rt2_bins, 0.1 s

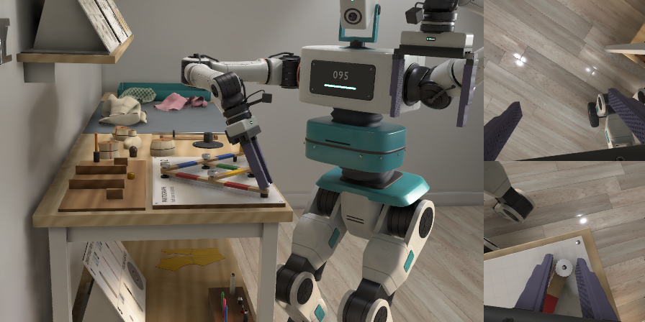R 438 -25 52, -14 41 -90, 90 43 5, 34. L 426 370 273, 0 0 -100, 0 -100 0, 128. Base. Camera 1542 821 452, -74 -62 -24, -65 76 3

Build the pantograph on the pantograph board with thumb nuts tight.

0 128 128 128 117 117 148 187 128 128 128 128 128 128 0 128 128 128
